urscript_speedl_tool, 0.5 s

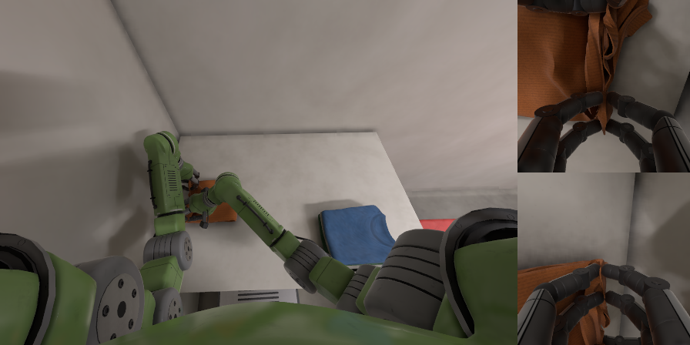R -268 689 245, -70 71 -9, -70 -70 -9, 0, tips 18 -10 145, 18 5 143, -18 8 144, -18 -7 144. L -284 694 373, 4 100 1, -99 4 -12, 1, tips 18 9 144, 18 -8 143, -18 -8 144, -18 8 144. Base. Head -3 58. Camera 742, 0 85 53, 100 0 0

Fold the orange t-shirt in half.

speedl(in_tool([-0.001, -0.002, 0.013, 0.18, 0.00, 0.00]), a=5) # right
rq_move(255) # right
set_thumb([0.000, -0.009, 0.008]) # right
set_index([0.000, 0.013, 0.010]) # right
set_middle([0.000, 0.014, 0.011]) # right
set_ring([0.000, -0.010, 0.009]) # right
speedl(in_tool([-0.001, 0.011, 0.017, 0.00, 0.00, 0.00]), a=5) # left
rq_move(255) # left
set_thumb([0.000, 0.003, 0.002]) # left
set_index([0.000, -0.002, 0.001]) # left
set_middle([0.000, -0.002, 0.003]) # left
set_ring([0.000, 0.003, 0.003]) # left
set_base([0.000, 0.000, 0.000])
set_head([0.00, 0.00])
